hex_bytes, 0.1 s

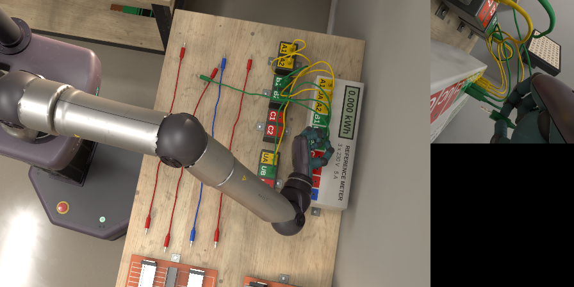R 255 1273 272, 84 19 50, -52 5 85, 0, tips 19 37 106, 19 57 108, 6 45 62, -10 43 56, -22 42 51. Base. Camera 1435, -1 98 20, 100 2 0

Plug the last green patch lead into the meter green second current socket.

84D804811800800800FEC800800800800800800800800800800800800800800800800800800
